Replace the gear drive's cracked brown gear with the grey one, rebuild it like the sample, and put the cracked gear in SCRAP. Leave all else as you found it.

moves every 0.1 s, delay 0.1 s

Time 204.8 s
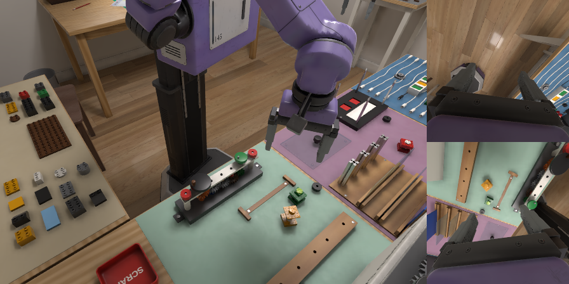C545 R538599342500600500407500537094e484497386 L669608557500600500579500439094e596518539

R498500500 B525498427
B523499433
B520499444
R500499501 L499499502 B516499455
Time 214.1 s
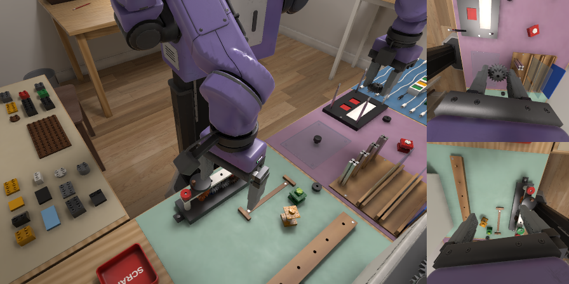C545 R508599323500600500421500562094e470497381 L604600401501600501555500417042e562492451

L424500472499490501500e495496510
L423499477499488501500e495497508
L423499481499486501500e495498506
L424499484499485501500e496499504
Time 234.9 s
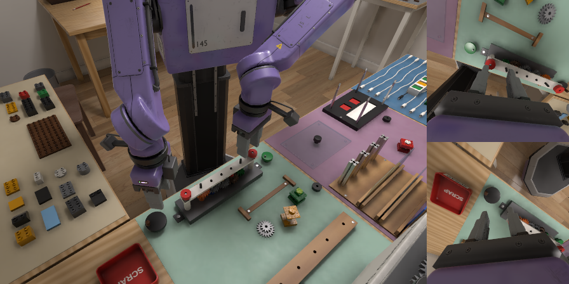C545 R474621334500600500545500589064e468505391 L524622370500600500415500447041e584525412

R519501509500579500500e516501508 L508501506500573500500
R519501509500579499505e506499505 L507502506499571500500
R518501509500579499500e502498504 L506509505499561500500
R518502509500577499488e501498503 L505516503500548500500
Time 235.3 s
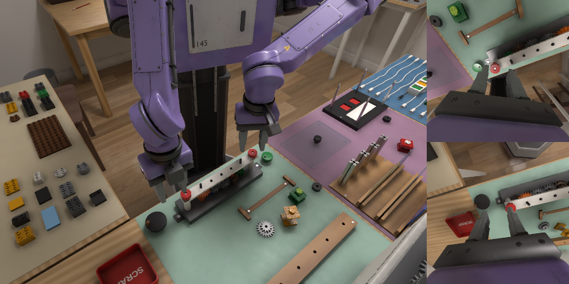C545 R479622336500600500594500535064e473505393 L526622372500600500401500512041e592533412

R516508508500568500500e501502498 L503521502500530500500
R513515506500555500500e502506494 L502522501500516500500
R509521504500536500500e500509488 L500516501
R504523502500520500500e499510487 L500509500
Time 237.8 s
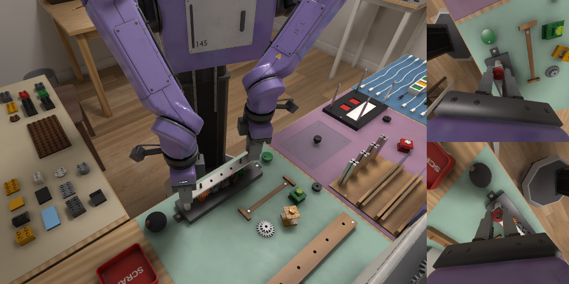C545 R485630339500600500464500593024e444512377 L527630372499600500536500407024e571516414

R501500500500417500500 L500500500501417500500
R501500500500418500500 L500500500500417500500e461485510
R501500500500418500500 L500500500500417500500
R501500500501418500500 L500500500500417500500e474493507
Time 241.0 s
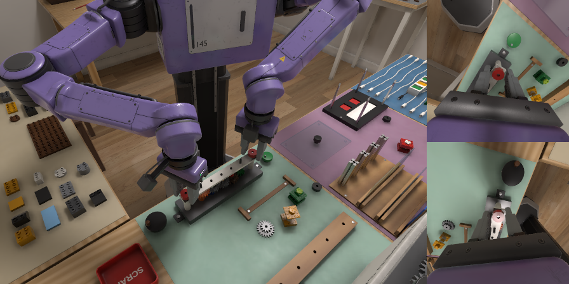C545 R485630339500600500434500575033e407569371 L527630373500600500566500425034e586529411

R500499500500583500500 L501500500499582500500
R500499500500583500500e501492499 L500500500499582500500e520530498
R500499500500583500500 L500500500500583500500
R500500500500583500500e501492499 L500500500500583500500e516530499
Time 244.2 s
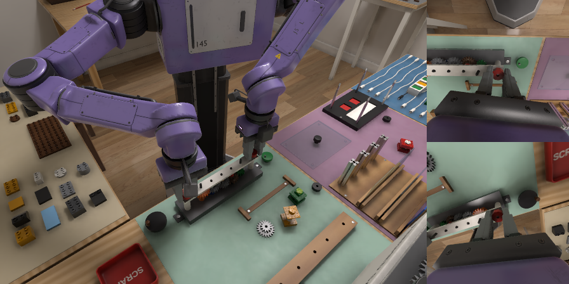C545 R485629339500600500424500435024e408574372 L528629373500600500576500565024e570515414

R501499500499416500500e501513503 L500500500500417500500e460483511
R501499500500416499500 L500500500500417499500
R501499500500430500500 L500500500500431499500
R501500500500454500500 L500500500500455499500
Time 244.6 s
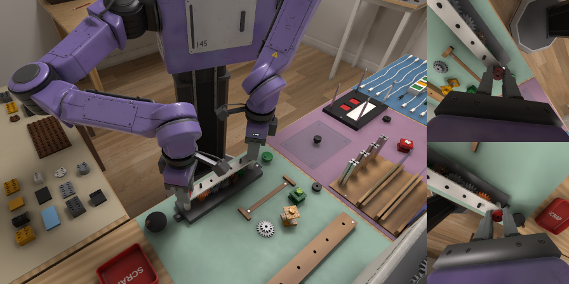C545 R484629339500600500508500400024e408577372 L527629372500600500491500600024e558510418

hold
hold
hold
L501500500500499500500
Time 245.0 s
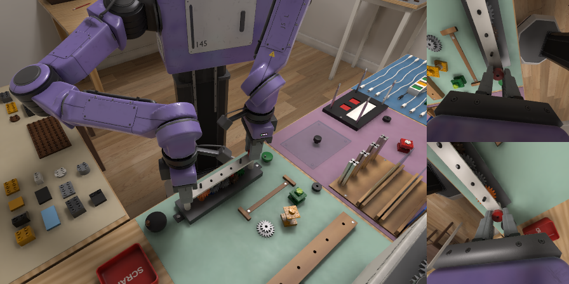C545 R484629339500600500521500402024e408578372 L527629372500600500479500598023e554510419

hold
R501500500500513499510e500502501 L501500500500513500510e510502497
R501500500500537499509 L501500500500537500500
R501500500500560500500e499495499 L501500500500560500500
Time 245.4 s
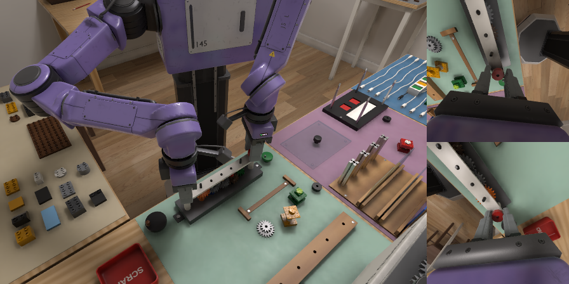C545 R485629339500600500509500400034e408578373 L527629373500600500491500600033e557510418

R501500500500574500500 L500500500500574500500
R500499500500580500500e499490498 L500500500500580500500e540516489
R500499500500582500500 L500500500500582500500
R500500500500583500500e499490498 L500500500500582500500e542522489
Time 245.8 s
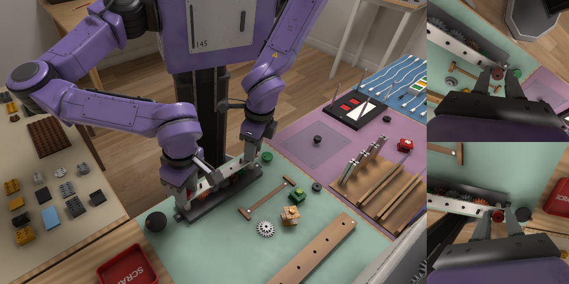C545 R485629339500600500433500426033e408575372 L527629373500600500567500574033e568514415

R500500500500583500500 L500500500500582500500
R500500500500583500500e498491499 L500500499500582500500
R500500500500583500500 L500500499499583500500
R500500500500583500500e500492498 L500499499500583501500e533530494
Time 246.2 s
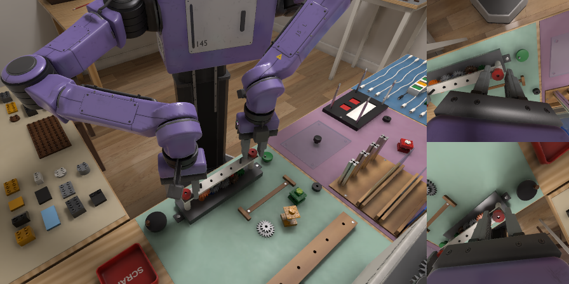C545 R485629339500600500400500506033e407571371 L527629373500600500600500494033e580522412

R500499500500583500500 L500499500500583501500
R500499500500583500500e500492499 L501500500500582500500e528531496
R500500500500583500500 L501500500499582500500
R500500500500583500500e500491499 L501500500499583500500e522531497
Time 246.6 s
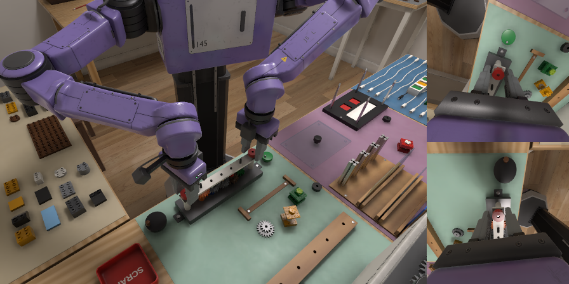C545 R485629339500600500443500582033e407568371 L527629373500600500557501418033e589531411

R500500500500583500500 L500500500499583500500
R500500500500583500500e500491499 L500500500500583500500e517531498
R500500500500583500500 L500501500500583500500
R500500500500583499500e500492499 L500500500500583500500e514529500
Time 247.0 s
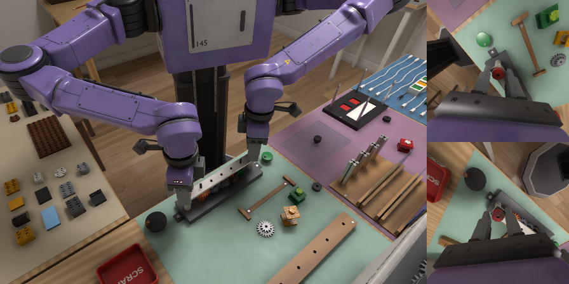C545 R485629339500600500529500596033e408565370 L527629373500600500471500404033e594541410

R500499500500583499500 L501500500499583500500
R500500501500583499500e500491499 L500500500499582500500e512528501
R500500501501583500500 L500500500499582500500
R500500500501583500500e501491499 L500500500500583500500e508527501
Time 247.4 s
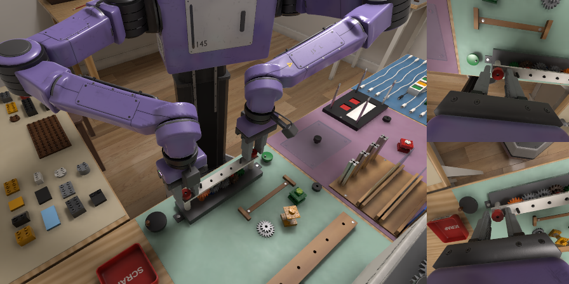C545 R485629339500600500593500537033e408562370 L527629373500600500407500463033e598549410

R500500500500583500500 L501500500500583500500
R500500500500557500467 L501501500500556500467
R500499500500509500500e498500500 L500500500500508500500e501504500
R501499501500463499500 L500500500500463500500
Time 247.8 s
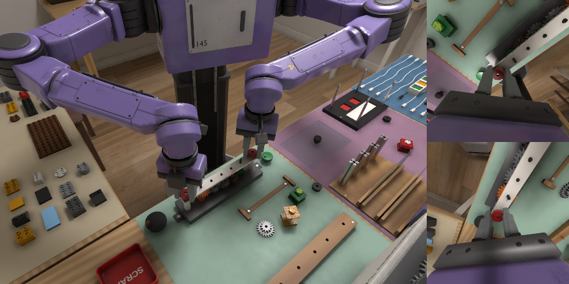C545 R485630339499600500597501477024e408559369 L528629373500600500402500522025e600554411

R501499501500434499500e498510502 L500500500500435500500e495481499
R501499501500422500500 L500500500500423500500
R501499501500418500500e499512501 L500500500500418500500e492475499
R501499501500416500500 L500500500500417500500
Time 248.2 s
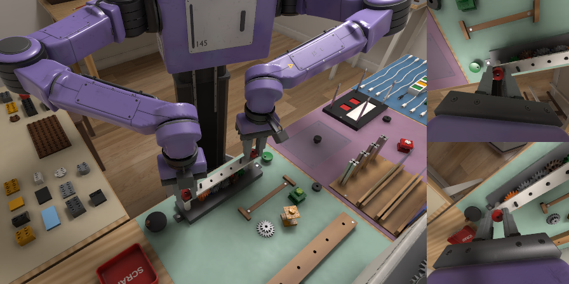C545 R485629339500600500589500545024e408562370 L527629373500600500411500454025e598548410

R501499501500416500500e499512502 L500500500500417500500e489475500
R501499500500415500500 L500500500500417500500
R501499500500415500500e500512501 L500500500500417500500e486474500
R500499500500416500500 L500500500500417500500
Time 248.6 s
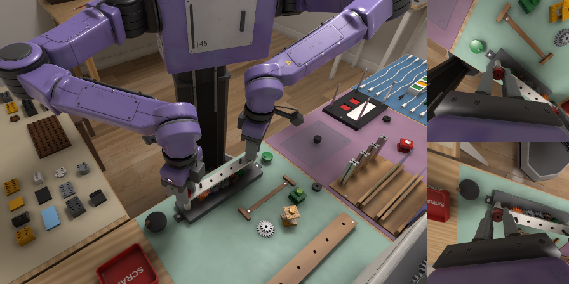C545 R485629339500600500509500600024e407565370 L527629373500600500492500400025e594539410

R500499500500416500500e500512502 L500500500500417500500e483473501
R500499500500417500500 L500500500501417500500
R500499500500417501500e501511501 L500500500501417500500e478472503
R500499500500417501500 L500500500501417500500e476472504
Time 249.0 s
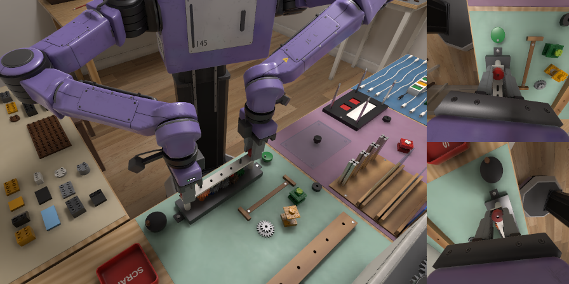C545 R485629340500600500435500576024e407569371 L527629372500600500565500424025e588530411

R500499499500417501500 L500500500501417500500
R501499499500417500500e501510501 L500500500501417500500e471472505
R501499499500417500500 L500500500500417500500
R501499499500417500500e501511502 L500500500500417500500e467475507
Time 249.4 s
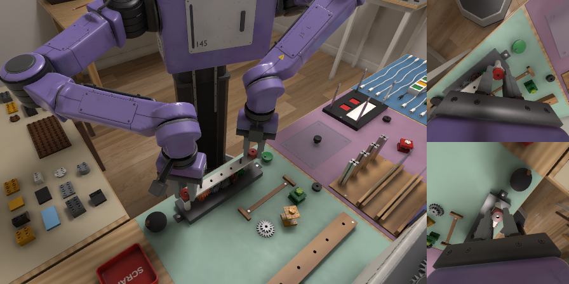C545 R485629340500600500400500497024e407572371 L528629372500600500600500503025e579521412

R501499499499416500500 L500500500500417500500
R501499499499416500500e501511502 L500500500500417500500
R501499499499417500500 L500500500500417500500
R501499499499417500500e502512502 L500500500500417500500e461483510
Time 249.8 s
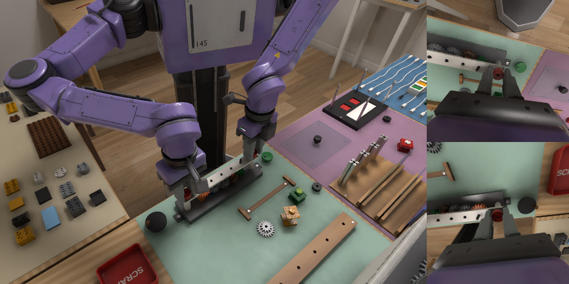C545 R484629339500600500450500414024e407575372 L528629372500600500550500587025e568514415

R502499499499417500500 L500500500500417500500
R502499500499443500500 L500500500500444500500
R502499500499491500500e501502500 L500500500500492500500
R502499500499537500510 L500500500500537500510
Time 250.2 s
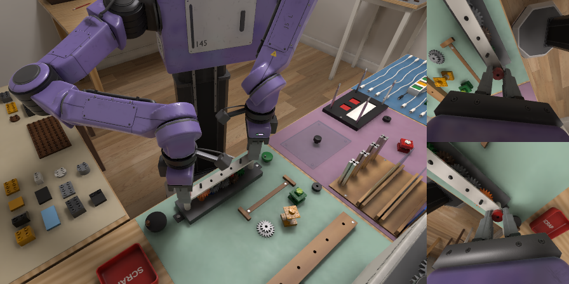C545 R484629339499600500497500400027e408577372 L528629372500600500503500600025e559510418

R502499500499566500509e499493499 L500500500500566500508e533513490
R501500500500578500500 L500500500500578500500
R500500500500582499500e498491499 L500500500500582500500e542521489
R499500500500582499500 L500500500500583500500
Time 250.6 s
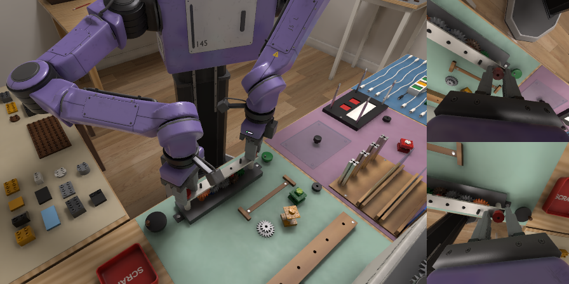C545 R485629339500600500433500426033e408575372 L528629372500600500567500574025e569514415

R499500500500583500500e498491499 L500500500500583500500e540526490
R500500500500583500500 L500500500500583500500
R500500500500583500500e500491498 L500500500500583500500e536529493
R500500500500583500500 L501500499500583500500
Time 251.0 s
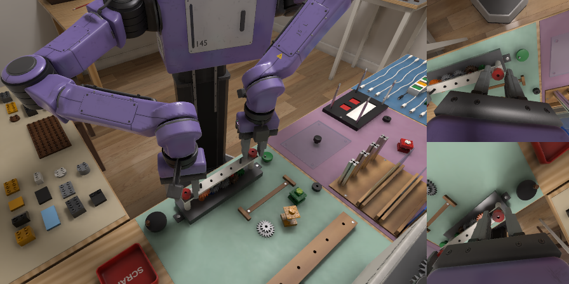C545 R485629339500600500400500506033e407571371 L527629373500600500600500494033e580522412

R500499500500583500500e500491498 L501500500500583500500e530531495
R500500500500583500500 L501500499499582500500
R500500501500583500500e500492498 L500500500499582500500e523531496
R500500500500583500500 L500500500500582500500
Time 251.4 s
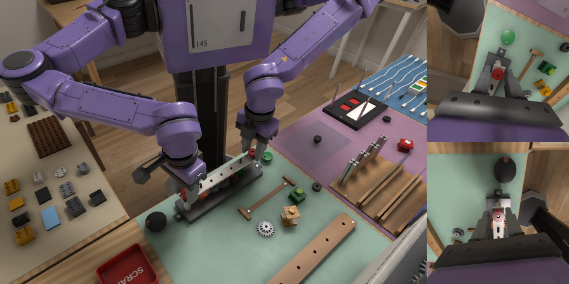C545 R485629339500600500443500582033e407568371 L527629372500600500557500418033e589532411

R500500500500583500500e500491499 L500500500500583500500e519531498
R500500500500583500500 L500500500500583500500
R500500500500583500500e500491499 L500500500500583500500e516529500
R500500501500583499500 L500500500499583500500
